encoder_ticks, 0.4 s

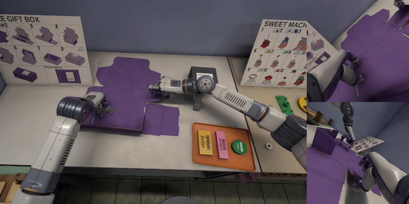R joints 54 29 -61 72 110 -33 -58, 661 -26 37, 24 47 -85, 38 76 53, 24, tips 14 20 105, 16 75 107, 6 44 74, -10 40 66, -21 39 60. L joints 54 37 -53 79 53 -60 12, 676 219 16, 0 0 -100, -94 35 0, 31, tips 16 -25 123, 22 -71 124, 6 -71 124, -10 -41 64, -21 -39 58. Torso joints 659. Camera 314 118 631, 47 -18 -87, -31 -95 3
2657,2378,1351,2871,3295,1674,1392,24,14,20,105,16,75,107,6,44,74,-10,40,66,-21,39,60,2661,2471,1447,2944,2649,1363,2181,31,16,-25,123,22,-71,124,6,-71,124,-10,-41,64,-21,-39,58,659

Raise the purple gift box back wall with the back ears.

2591,2331,1461,2847,3378,1670,1249,20,17,23,105,16,75,107,7,44,74,-10,40,66,-21,39,60,2655,2461,1437,2921,2654,1364,2168,40,15,-19,124,24,-74,125,6,-74,125,-10,-41,64,-21,-39,58,658
